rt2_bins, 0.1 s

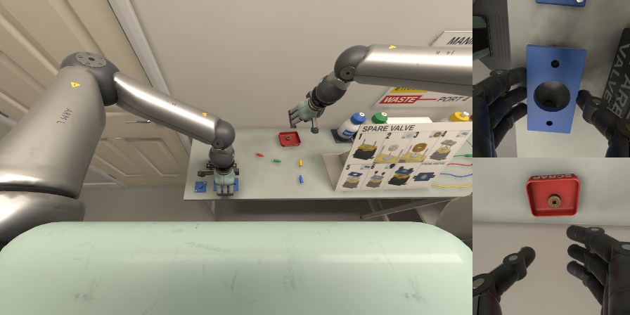R 597 -276 169, 36 -3 -93, -9 99 -6, 35, tips 0 -27 145, 23 25 146, 0 26 147, -23 25 146. L 357 43 38, -3 1 -100, 100 1 -3, 52, tips 0 36 145, 23 -33 147, 0 -33 147, -23 -33 147. Base. Head 0 60. Camera 122 -2 678, 50 0 -87, 0 -100 0

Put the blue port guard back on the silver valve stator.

0 128 128 128 128 128 128 183 128 128 128 128 128 128 128 128 128 128 128 128 128 128 128 128 128 128 183 128 127 128 128 129 128 128 129 128 128 129 128 128 128 128 128 128
